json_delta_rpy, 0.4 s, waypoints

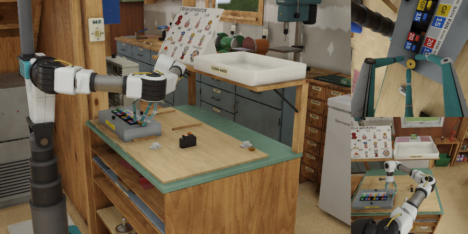R 436 -103 962, -41 9 -91, 89 -19 -42, 37, tips 0 -23 198, 23 10 199, -24 11 199. Base. Camera -300 -1802 1558, 46 84 -30, 88 -48 -1

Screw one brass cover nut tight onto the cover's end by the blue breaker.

{"arm": {"position": {"x": 0.1, "y": 0.0, "z": 10.7}, "rotation": {"roll": 0.7, "pitch": -0.9, "yaw": 2.0}, "grip": 0.23, "thumb": {"thumb_x": 0.0, "thumb_y": -3.5, "thumb_z": 1.3}, "index": {"index_x": -0.5, "index_y": 2.6, "index_z": 0.5}, "middle": {"middle_x": 1.5, "middle_y": 1.6, "middle_z": 0.7}}, "base": {"forward": 0.0, "left": -0.2, "turn_left": 0.0}}
